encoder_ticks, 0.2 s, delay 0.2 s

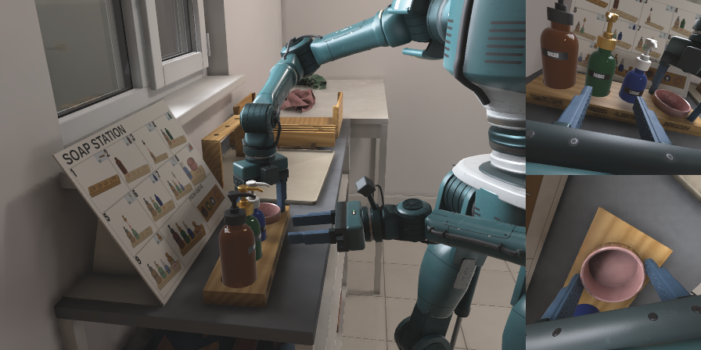R joints 64 50 -89 99 -110 75 130, 439 -242 880, 0 0 -100, -98 -20 0, 85. L joints 9 14 -62 96 115 32 83, 430 -77 912, 86 -50 -12, -50 -86 2, 58. Torso joints 492. Base. Camera 749 650 1315, -31 -88 -35, -94 35 -5
2780,2618,1038,3173,798,2897,3522,85,2145,2208,1343,3146,3353,2407,2991,58,492,0,0,2048

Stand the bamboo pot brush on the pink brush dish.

2782,2621,1040,3178,800,2899,3523,93,2145,2208,1343,3146,3353,2407,2990,58,492,0,0,2048
